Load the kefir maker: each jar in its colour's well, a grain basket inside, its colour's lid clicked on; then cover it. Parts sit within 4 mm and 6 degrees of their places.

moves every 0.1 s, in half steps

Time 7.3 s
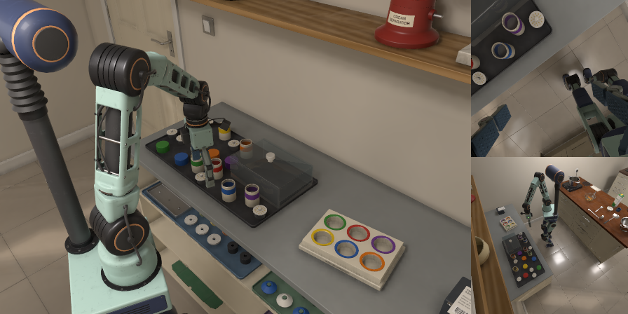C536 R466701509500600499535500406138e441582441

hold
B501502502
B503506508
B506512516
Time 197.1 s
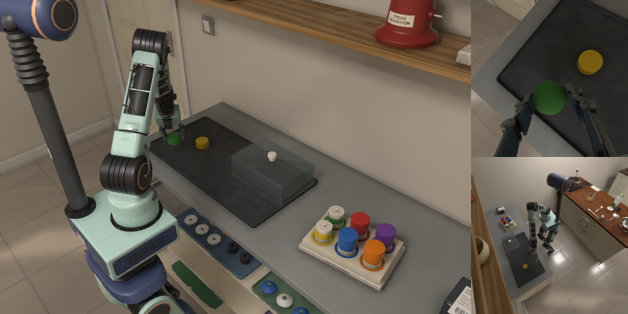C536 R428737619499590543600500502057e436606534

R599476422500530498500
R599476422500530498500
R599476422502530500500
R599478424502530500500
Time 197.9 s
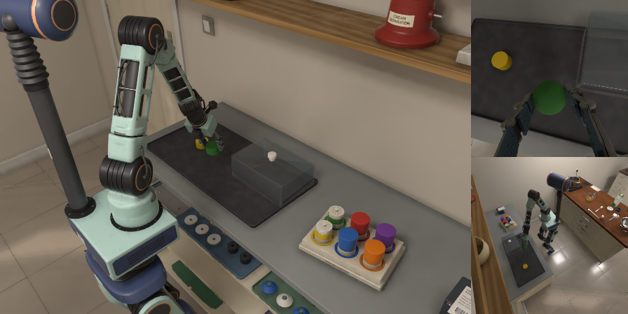C536 R471727584519588542591501458057e437590512

R599488422500530498500
R602492420500530498500
R604496421503530496500
R599498422503530496500e514500491
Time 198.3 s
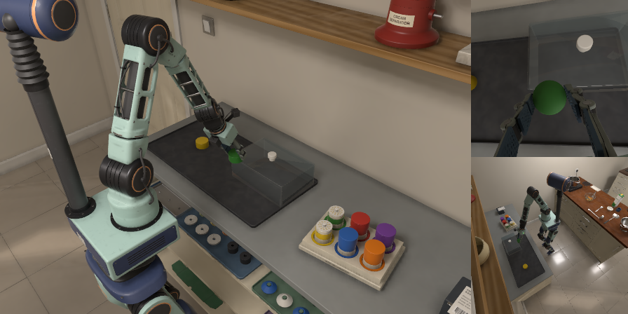C536 R493725566529587539579501438057e442588505

R600498420500532498500e518502491
R602498418500532498500e527504489
R604498419501530496500e533506488
R602498420501530496500
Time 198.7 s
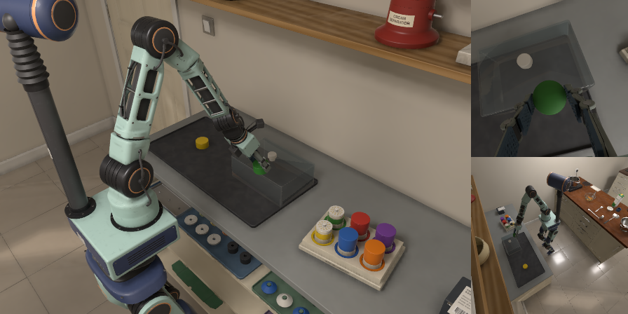C536 R515725548539587532562501422057e448589502

R602498420501532496500
R599498422501530496500
R600498420501530496500
R600500418501530496500
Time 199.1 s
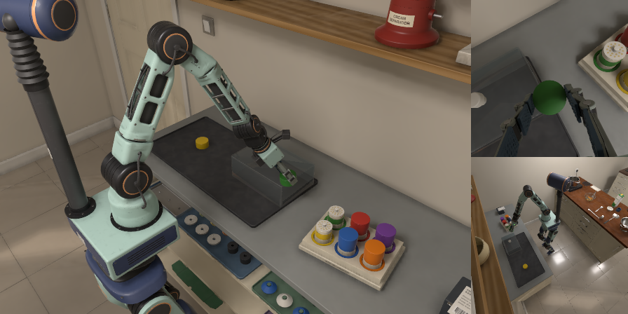C536 R537724530547585522542500409057e458592498

R602500420501530496500
R599500422501530496500
R595500423501530496500
R588500428501528496500
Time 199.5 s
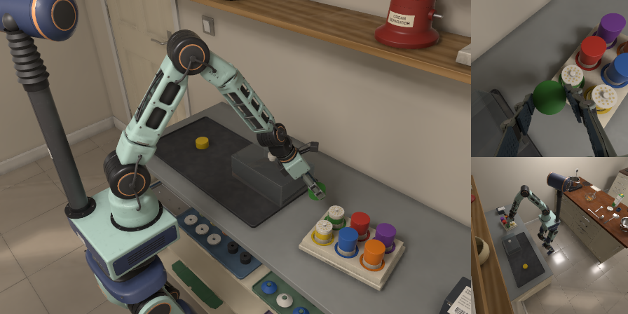C536 R559725512553584511521500402057e469596493

R568500446498520498500
R544500464498514498500
R522500482
hold
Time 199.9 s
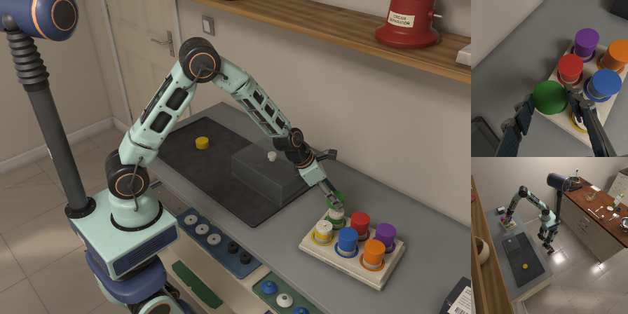C536 R569725503555584505509500400057e475600490

hold
hold
R498512498
R499526496
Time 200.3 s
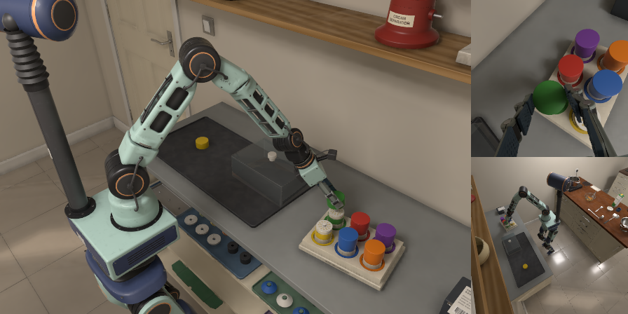C536 R569726503555583505509500400057e475600491

R500532498
R500530500
R500524500500500498500
R500520500
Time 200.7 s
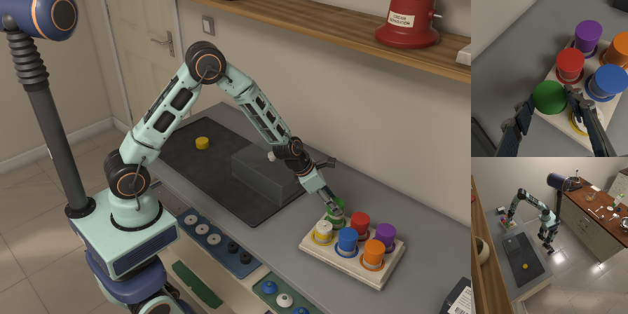C536 R569732502555583505509500400057e477604496

R506510501
R512506502500500502500
R510508502498500508500
R506508499500500512500
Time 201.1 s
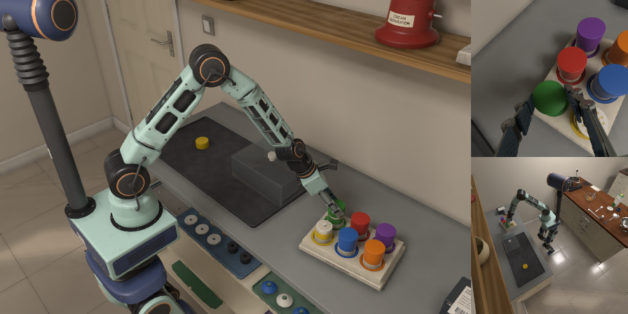C536 R571735503553585504509499400057e480606495

R504508499499500514500e529506426
R504506499499498514500
R504510499499500514500
R502518500502500513500
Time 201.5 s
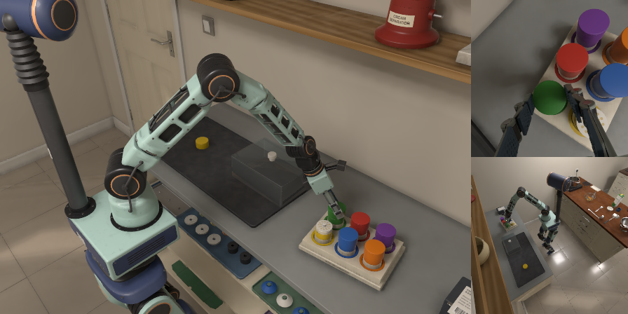C536 R572737503544590503509499400057e486608480

R500522500
R498528502
R498528502
hold
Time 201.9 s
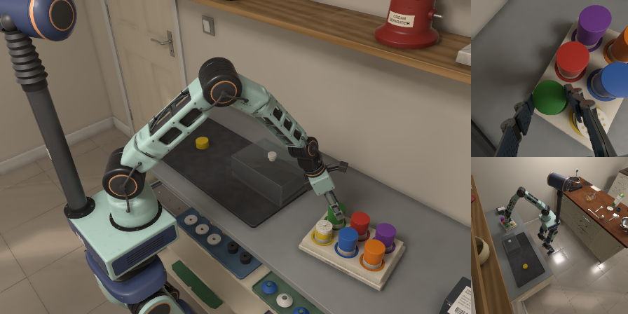C536 R572737503543590504509500400057e487609479

R498518500
R498510500
R498500500
R498492500
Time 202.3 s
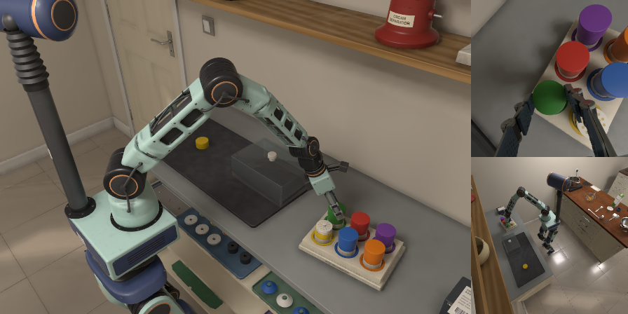C536 R572737503542591504509500400057e487609478

R498490500500500502500
hold
R500498500
hold
hold
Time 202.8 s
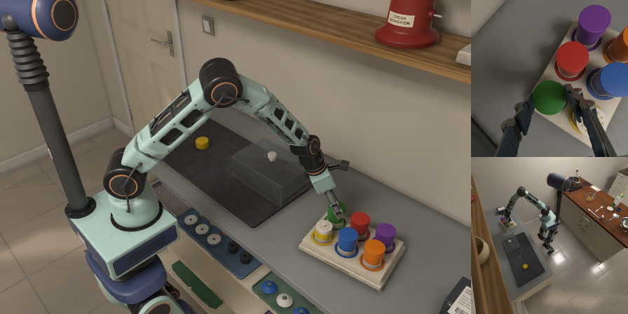C536 R571736503541591504509500400057e487609477

R500504500
R500508500500500500512
hold
hold
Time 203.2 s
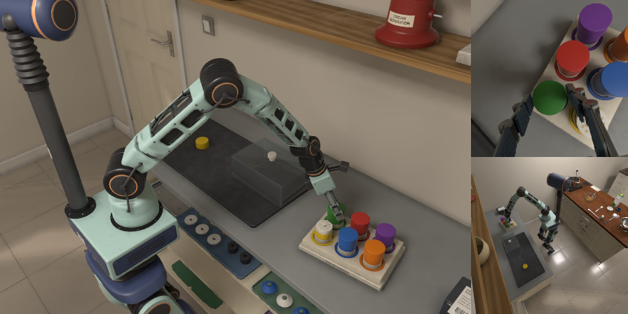C536 R572737503541591504509500400068e487609477

hold
R500502500
hold
hold
hold
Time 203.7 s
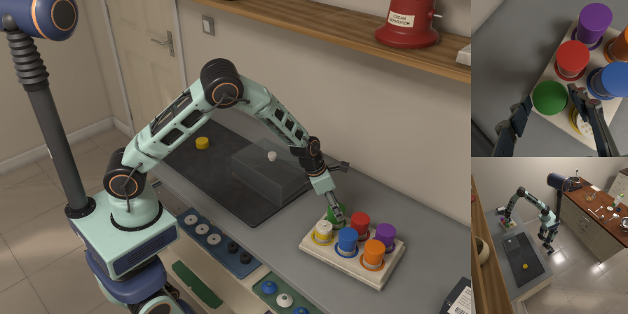C536 R572738503541591504509500400069e488609477

R500478500
R498454502
R492432509500498500500
R481424523500494500500
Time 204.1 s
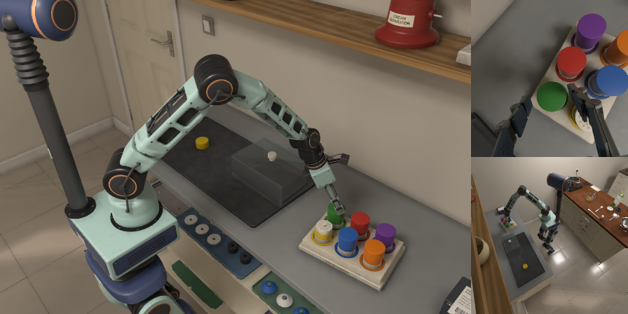C536 R571729504541591504510500400069e483605475

R458436547498486500500
R437462571500480500500e460468506
R425488587500476500500e468476516
R421502590500474502500
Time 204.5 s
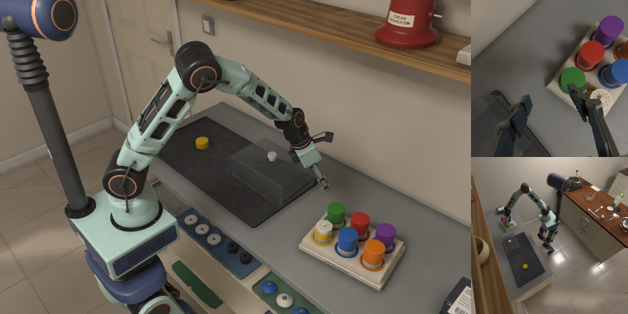C536 R559719518540591510524500403069e474597476

R418506592500474502500
R416508593500474502503
R416506595500474500500
R416506593502476500500
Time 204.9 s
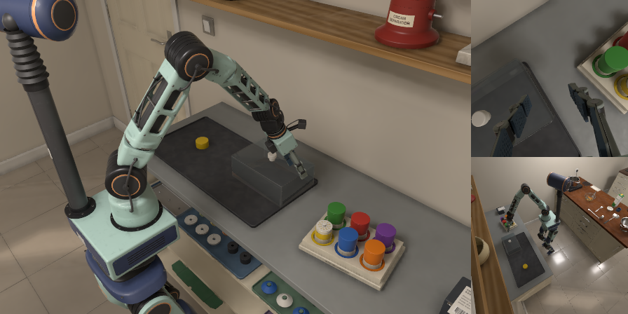C536 R540720539537591517542499409072e468594485

R418506592502474502500
R417508589500474502500e490502531
R416508591500474500500
R416508593500474500500
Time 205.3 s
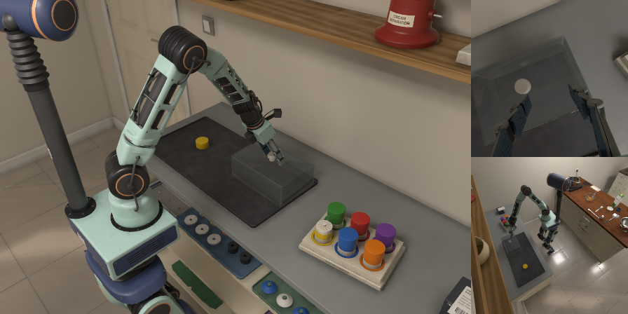C536 R522722559533591524559499419072e464594493

R418508592500474502500
R419510590502474502500
R417512589502474500500
R416512591500474500500e497518544
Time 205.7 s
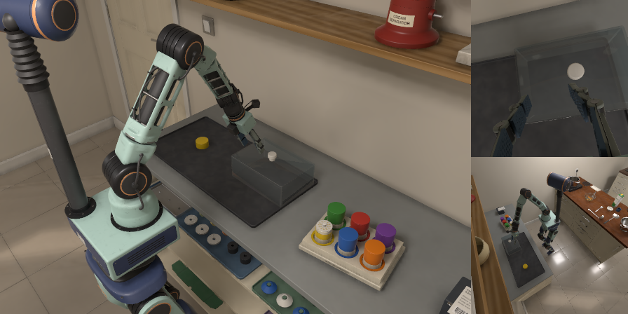C536 R504724580528591530574500433072e462596503

R416516593500474500500e503524545
R421518590502476500503e500526551
R419520590502476502500e497530555
R417524589502474502500e497534556
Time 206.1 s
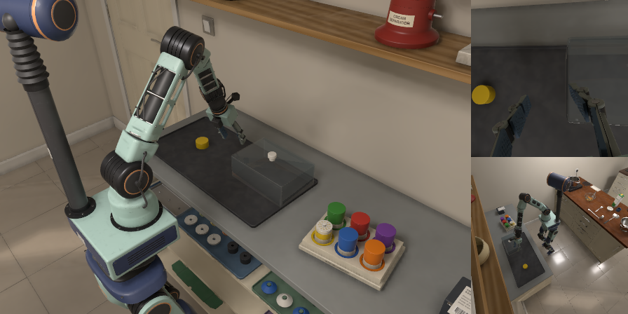C536 R486728600521592534585500448075e462602515

R419526588502474500500e497540556
R421528588502474500500e496546558
R421530588500476500500e496552560
R421532588500476500500e494556560
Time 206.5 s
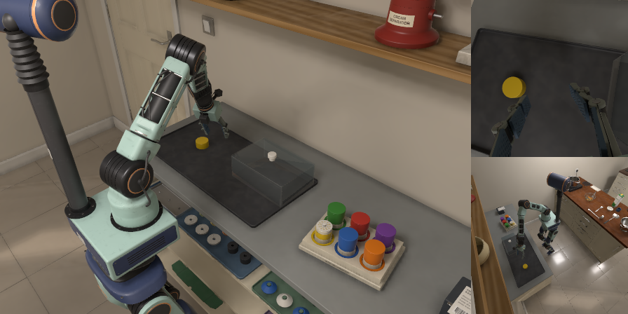C536 R469734620514592537594500465075e461612528

R424532583502476500500e493558558
R432530576502478500500e490556551
R450522557502484498500e491544537
R466514538502490500500
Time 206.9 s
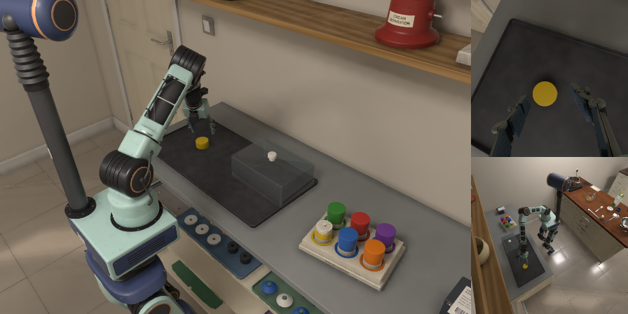C536 R455740635508592539598500480075e460624539

R484506517502494500500
hold
R500500500
hold
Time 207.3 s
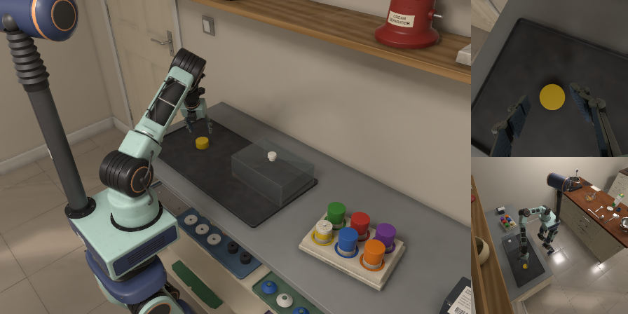C536 R452742639507592540599500483075e459626541

R502504500
R500518500
R498536500
R500548500
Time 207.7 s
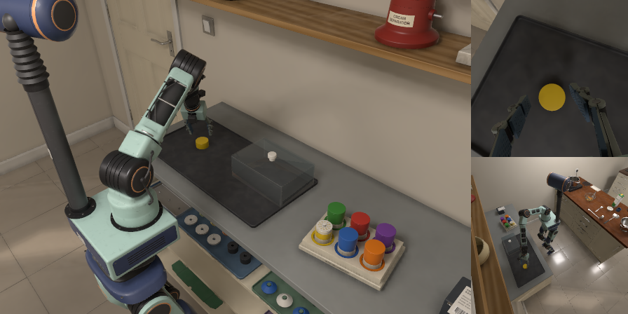C536 R452744639507592540599500483075e459628542

R500552500
R500548498
R500538500
R500520500
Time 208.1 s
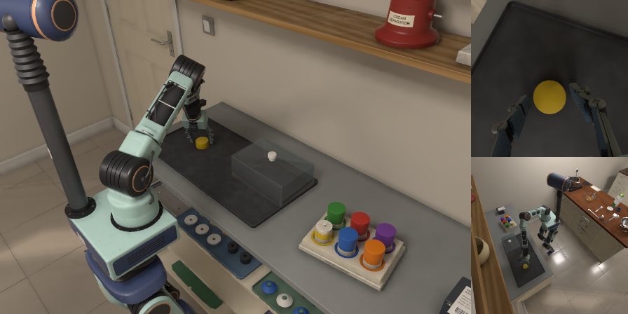C536 R452756639507592540599500483075e458634546

hold
hold
R502500500500500500472
hold
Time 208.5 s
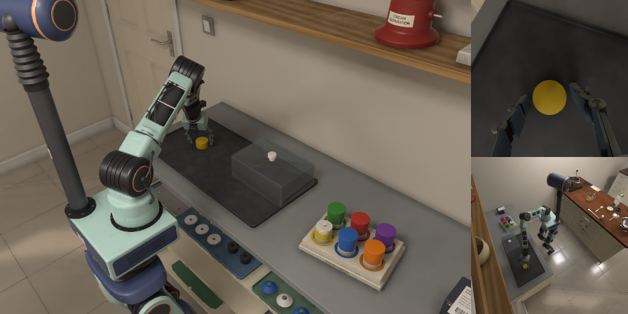C536 R452757639507591540599500483074e458634546

R500500500
hold
hold
hold
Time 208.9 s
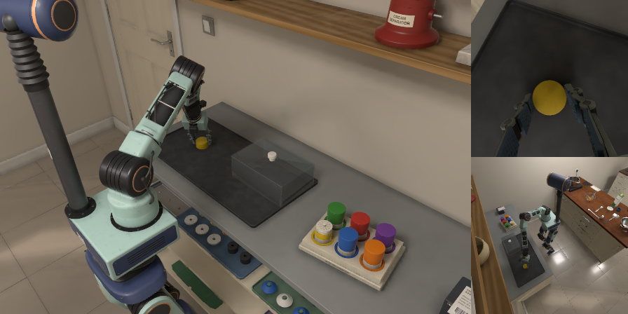C536 R452757639507592540599500483056e458634546

hold
hold
R500478498
R503454496500502500500
R511432484500504500500
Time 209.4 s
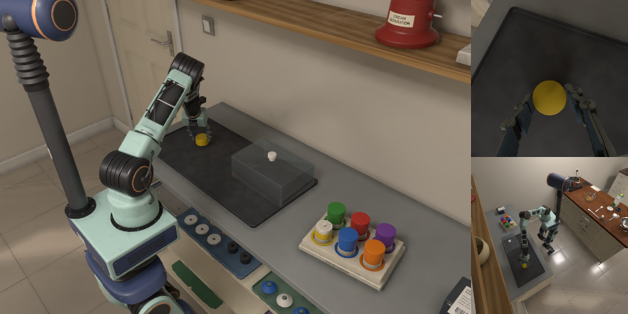C536 R453750638507591540598500482056e458631544

R523422466502508500500
R543430439502514500500e509424443
R559446418500520500500e506424438
R565458409500524498500e496428436
